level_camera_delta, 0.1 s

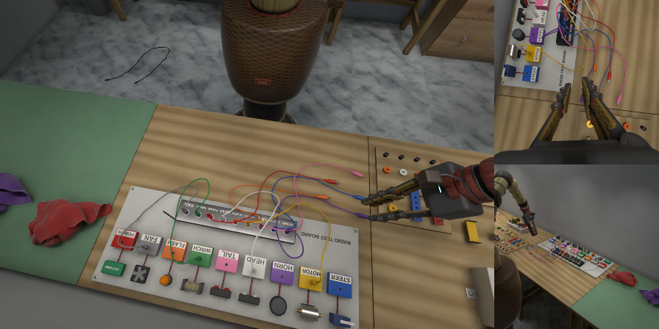R 297 537 131, -42 91 0, 4 1 100, 24. Base. Camera 680, -1 91 42, 100 1 0

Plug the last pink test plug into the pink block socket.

R526523555499518476500 B500500500
